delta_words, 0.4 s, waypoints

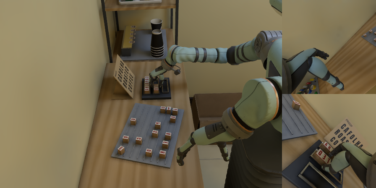R 26 866 1159, -4 100 -1, -100 -4 3, 12, tips 12 22 104, 13 55 105, 6 37 53. L 110 512 411, 0 100 0, 100 0 -3, 81, tips 13 10 103, 18 -89 104, 3 -89 105. Base. Camera 903, -4 62 79, 100 6 0

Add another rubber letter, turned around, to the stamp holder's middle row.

R up 15 near 1 tipright 2 open 7t501496500i500505500m500500505 L right 0 tipaway 0 B500500500
